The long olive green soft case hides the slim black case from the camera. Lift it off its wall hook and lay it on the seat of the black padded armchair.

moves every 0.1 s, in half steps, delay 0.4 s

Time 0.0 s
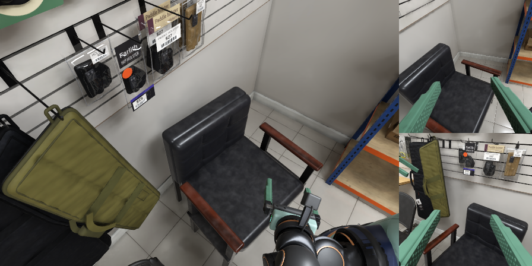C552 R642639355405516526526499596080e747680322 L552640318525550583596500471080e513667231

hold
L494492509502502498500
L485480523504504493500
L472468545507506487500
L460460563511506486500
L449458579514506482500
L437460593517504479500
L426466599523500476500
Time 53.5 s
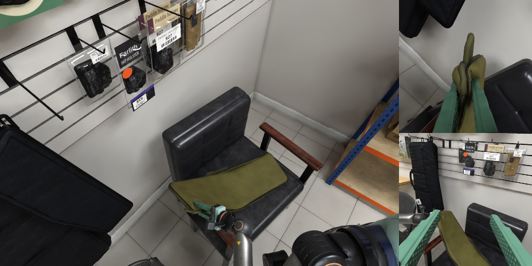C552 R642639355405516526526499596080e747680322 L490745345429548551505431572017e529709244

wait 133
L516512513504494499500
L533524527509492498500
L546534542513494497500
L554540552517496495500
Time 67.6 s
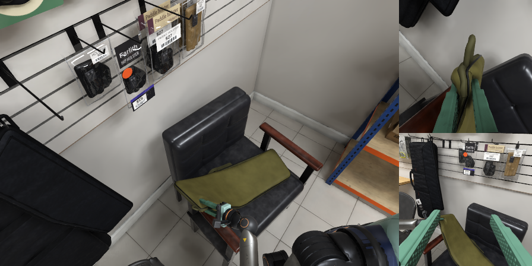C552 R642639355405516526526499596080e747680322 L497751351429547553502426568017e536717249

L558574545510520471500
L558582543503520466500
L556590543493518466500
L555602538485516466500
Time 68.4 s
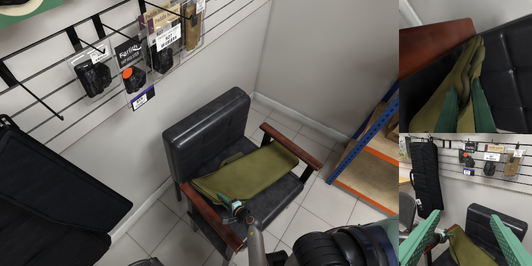C552 R642639354405516526526499596080e747680322 L518778370450552569490417555016e545726261

L536576505479504483500
L533566501481504482500
L528560496483504482500
hold
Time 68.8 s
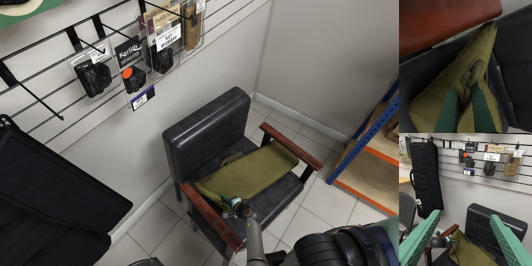C552 R642639354405516526526499596080e747680322 L521792374452565559485427567015e545728272

hold
hold
L519550488
hold
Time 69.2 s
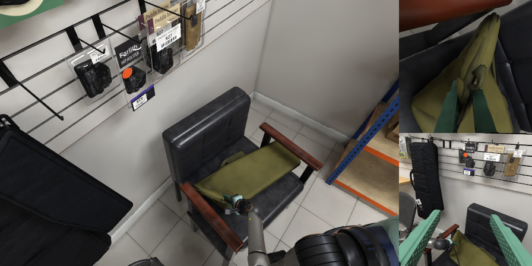C552 R642639354405516526526499596080e747680322 L523797376452569554484432572015e547729278

hold
hold
hold
hold
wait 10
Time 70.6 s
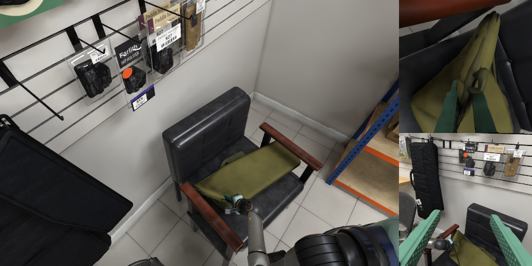C552 R642639354405516526526499596080e747680322 L524797376453569555483432572015e546729278

hold
hold
hold
hold
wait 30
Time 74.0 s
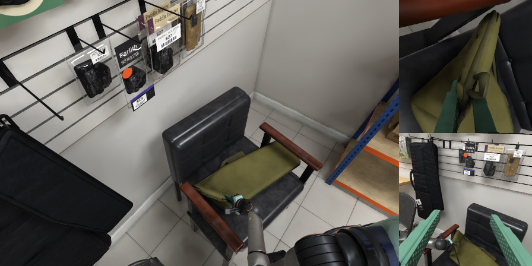C552 R642639354405516526526499596080e747680322 L524797376453569555483432572015e546729278

hold
hold
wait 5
L512524482493504492500
L506494479496504499500
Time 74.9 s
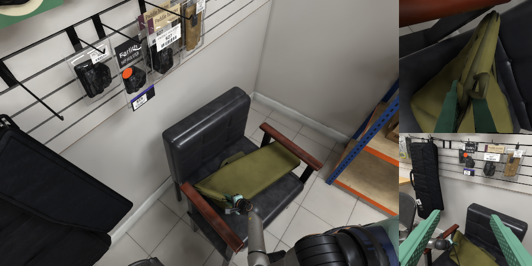C552 R642639354405516526526499596080e747680322 L524797376453569555483432572016e546729278

L503468476501504504500
L502444472506506509500
L499426465509508514500
L493418456509508516500
L493424443508506518500
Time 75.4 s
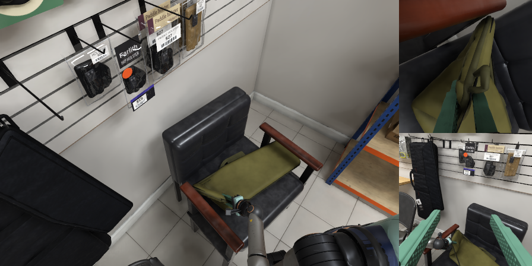C552 R642639355405516526526499596080e747680322 L523792374450567556487431571016e546729275

L496432434506506520500
L498444434505506517500
L499452438503506515500
L500464451502504511500
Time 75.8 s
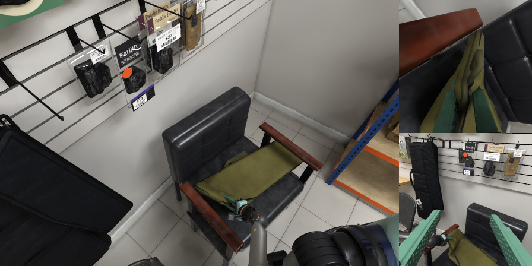C552 R642639355405516526526500596080e747680322 L523777365448558563499426568017e542725263

L500472463500502508500
L498484479501500506500
hold
L496498497
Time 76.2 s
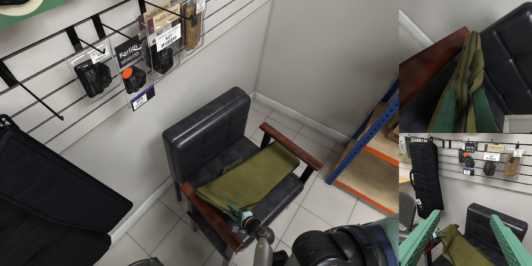C552 R642639355405516526526500596080e747680322 L524766352447552567510426566017e538717247

hold
hold
hold
hold
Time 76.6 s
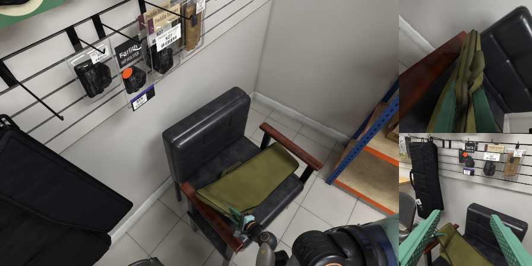C552 R642639355405516526526499596080e747680322 L524764349446550568513426566017e537714243

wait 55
L483498515502496500500
L468500534502494500500
L457504548502490498500
L455510558505488497500
L462520564503488495500
L474532564502488492500
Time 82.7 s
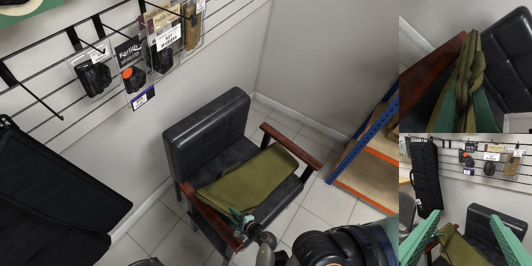C552 R642639355405516526526499596080e747680322 L523764350446550568512425565017e537714244

L488542559500490490500
L499552555499490487500
L505554544499492487500
L509552535499492487500
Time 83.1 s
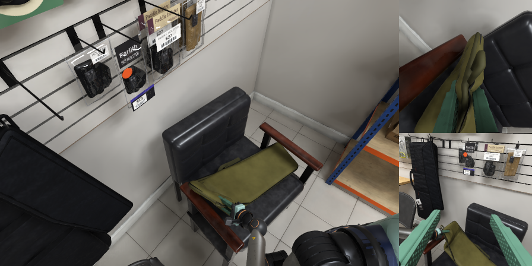C552 R642639355405516526526499596080e747680322 L515767362443551565506424565017e536720255

L511544525496494489500
L513530517498496491500
L509516508
L504504503
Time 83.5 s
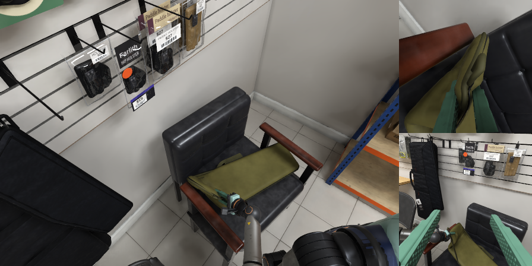C552 R642639355405516526526499596080e747680322 L513778373443556560496425566017e541726269

hold
hold
hold
hold
